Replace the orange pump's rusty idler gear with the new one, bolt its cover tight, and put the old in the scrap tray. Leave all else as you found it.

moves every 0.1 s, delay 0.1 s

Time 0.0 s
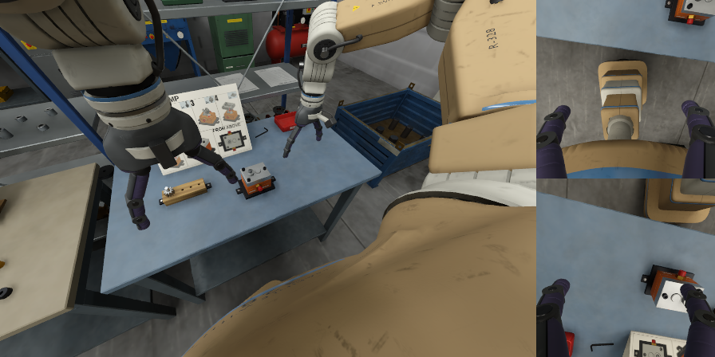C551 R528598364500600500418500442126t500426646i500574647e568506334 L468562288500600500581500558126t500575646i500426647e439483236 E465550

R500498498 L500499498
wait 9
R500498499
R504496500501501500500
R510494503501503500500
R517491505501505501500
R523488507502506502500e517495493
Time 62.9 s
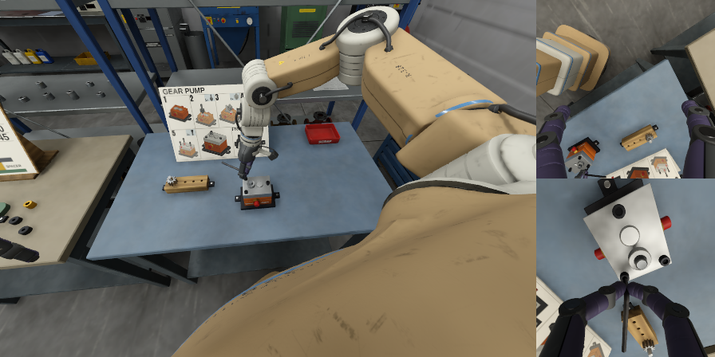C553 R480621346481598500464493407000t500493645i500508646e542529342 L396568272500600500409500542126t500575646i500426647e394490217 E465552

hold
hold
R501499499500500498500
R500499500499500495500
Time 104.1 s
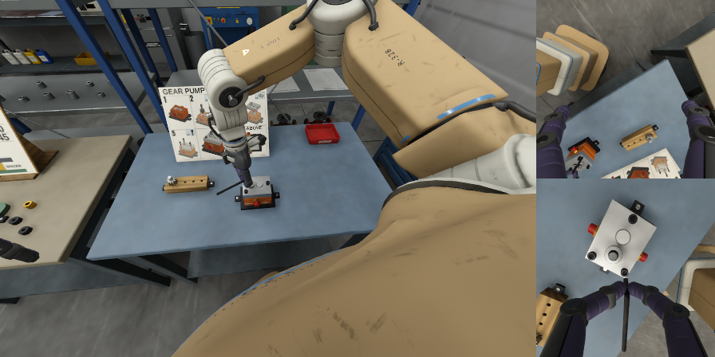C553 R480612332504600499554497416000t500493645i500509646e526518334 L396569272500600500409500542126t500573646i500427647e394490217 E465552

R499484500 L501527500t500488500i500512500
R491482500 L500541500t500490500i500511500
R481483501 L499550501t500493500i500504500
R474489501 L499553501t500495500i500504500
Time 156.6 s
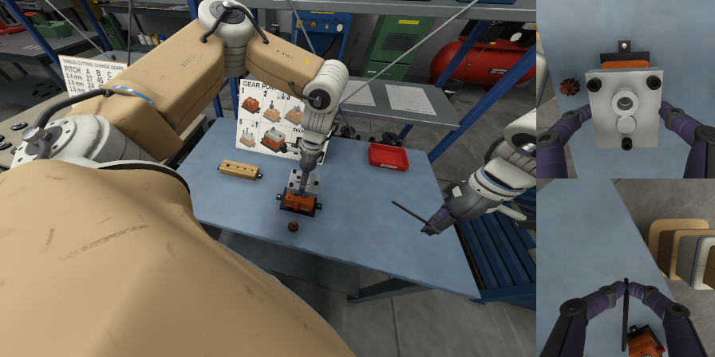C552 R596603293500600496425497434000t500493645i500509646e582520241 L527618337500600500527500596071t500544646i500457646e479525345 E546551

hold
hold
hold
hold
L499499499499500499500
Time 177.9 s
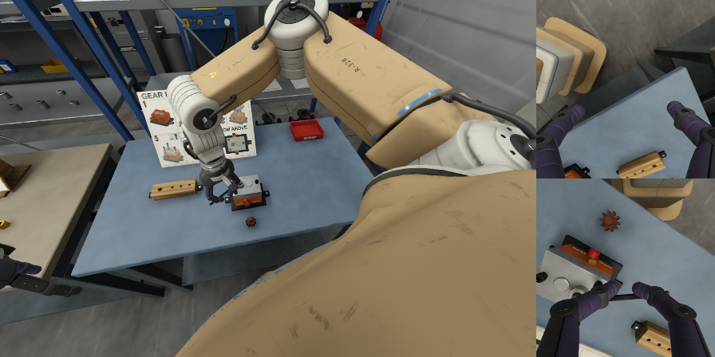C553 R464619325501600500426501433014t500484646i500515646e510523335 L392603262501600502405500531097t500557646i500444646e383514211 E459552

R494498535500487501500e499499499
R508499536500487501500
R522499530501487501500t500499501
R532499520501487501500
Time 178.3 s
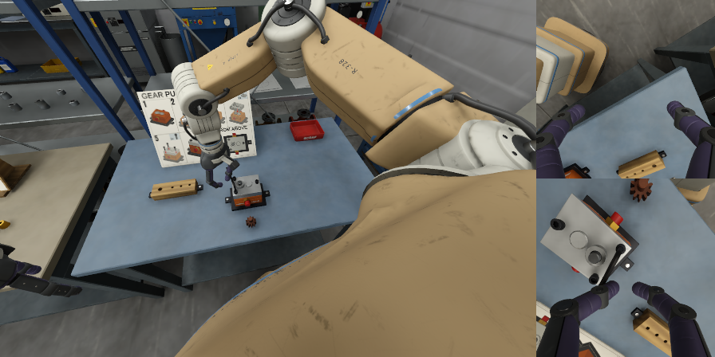C553 R467619340500600500443500418014t500484646i500515646e514522337 L392603262501600502405500531097t500557646i500444646e383514210 E459552

R537499506501487500500
R537499492500487500500
R531499479500487500500
R522499469500487499500
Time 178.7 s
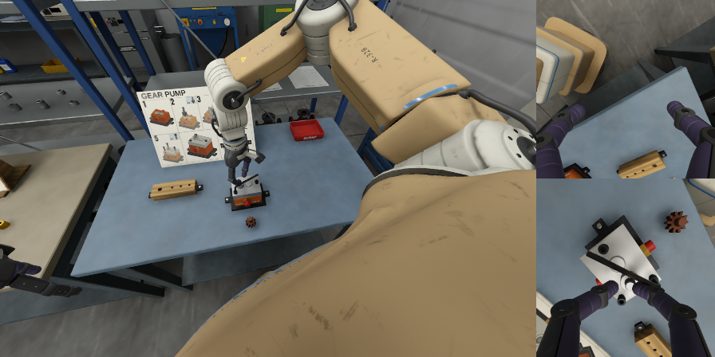C553 R480619337499600500458500409015t500484647i500515646e526519342 L392603262501600502405500531097t500557646i500444646e382514210 E459552

R508499463500487499500
R493499463500487499500e478497490
R480500470499487499500i500501501e470499486
R469499479499487500500e469500484
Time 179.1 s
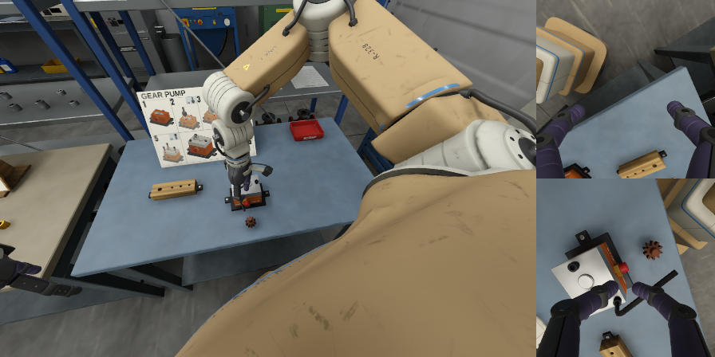C553 R478619323500600500478500403015t500484647i500515646e519518339 L391603262501600502405500531097t500557646i500444646e382514210 E459552

R465499493500487500500
R465499507500487500500
R472499520500487501500
R482499531500487501500t500500499
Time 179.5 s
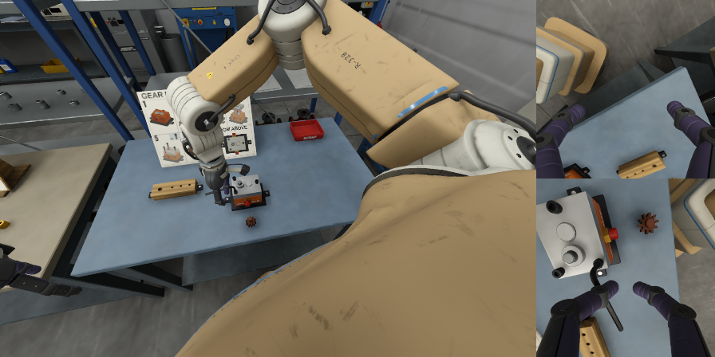C553 R462619327501600500500500400015t500484646i500516647e509519333 L392603262501600502405500531097t500557646i500444646e383514211 E459552

R492498527500490501500
R498498513
hold
hold
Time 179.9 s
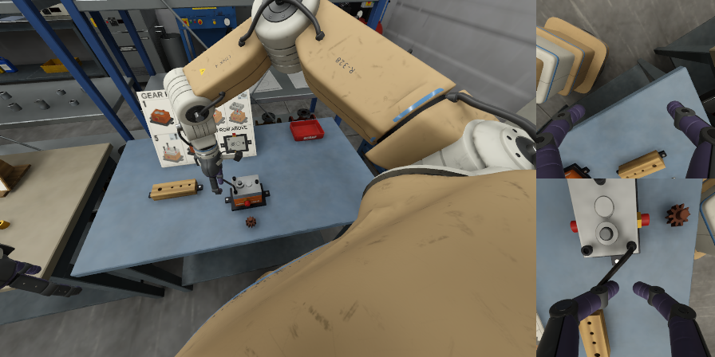C553 R460619332500600500507500400015t500484645i500516647e508519332 L392603262501600502405500531097t500557646i500444646e383514210 E459552

R503499501501499500500i500498500
R509499514500495500500t500504501i500494500e508507508
R518499526500490500500e516508514
R529500524500487500500t500504500e525503517
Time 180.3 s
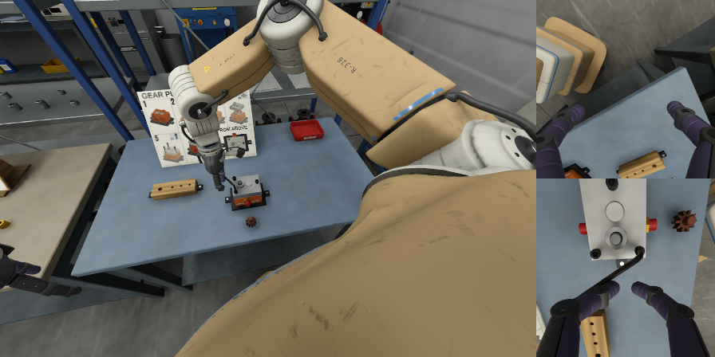C553 R464619338500600500514500401009t500487646i500512647e512521336 L392603262501600502405500531097t500557646i500444646e383514210 E459552

R536499514500487500500t500503499i500494498e531501518
R537499499500487500500t500502500i500499500
R535499485500487500500t500501500
R526499472500487500500
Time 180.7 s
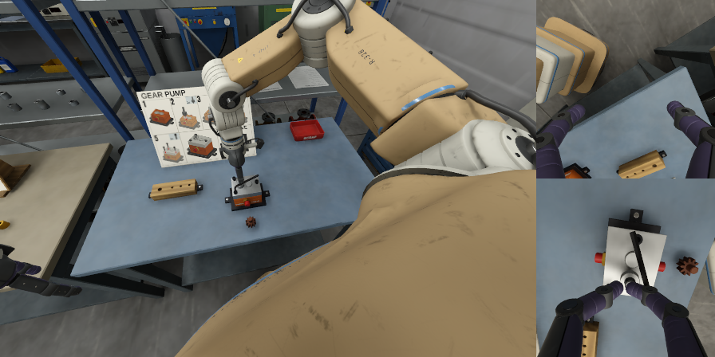C553 R479619339500600500534500406002t500490646i500509647e526520342 L392603262501600502405500531097t500557646i500444646e383514210 E459552

R514499465500487500500i500502500
R499499463500487499500
R485499465500487499500i500502500
R473500474500487499500i500501500
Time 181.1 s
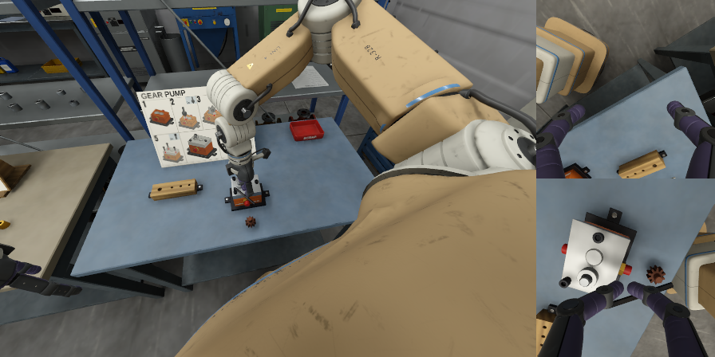C553 R479619324500600501552501415004t500490646i500510646e521519340 L391603262501600502405500531097t500557646i500444646e382514210 E459552

R467499486500487500500
R466498501499487500500
R469499514499487500500
R477499526500487501500e486500490
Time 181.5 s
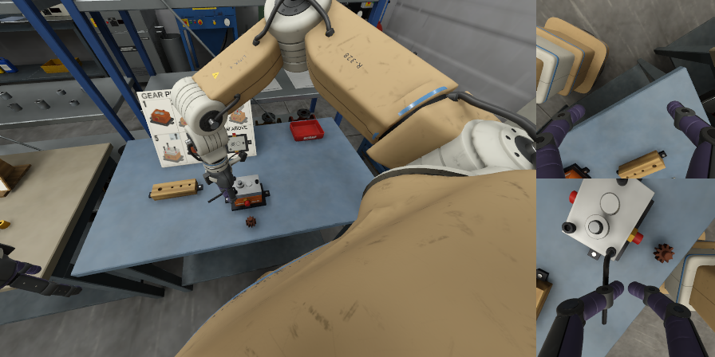C553 R465619324501600500568499427004t500490646i500510647e510520334 L392603262501600502405500531097t500557646i500444646e383514211 E459552

R488499534501487501500e494501496
R503498537501486501500e506505506
R518499534500486501500e518505514
R530499523500487501500e526505518
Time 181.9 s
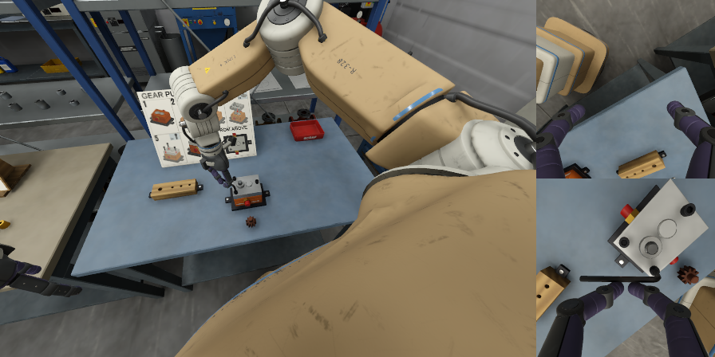C553 R464619338500600500582500443004t500490646i500510646e512521336 L392603262501600502405500531097t500557646i500444646e383514210 E459552

R537499512501487500500e530500517
R537500497501487500500e528496513
R533499483500487500500e523496509
R524499471500487500500
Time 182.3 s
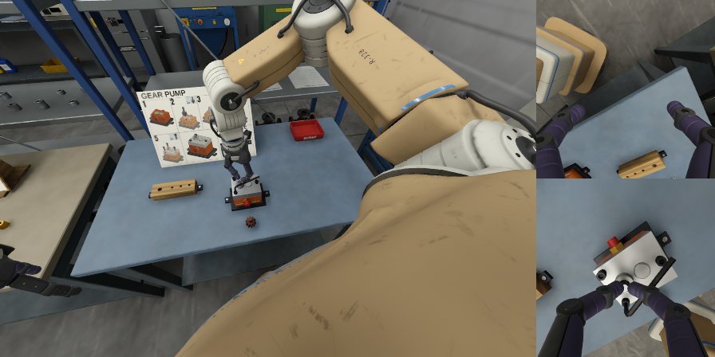C553 R479620338500600500592501460003t500490646i500510646e525520342 L392603262501600502405500531097t500557646i500444646e382514210 E459552

R512499464500487500500
R497499463500487499500
R484499465499487499500
R472499473499487499500
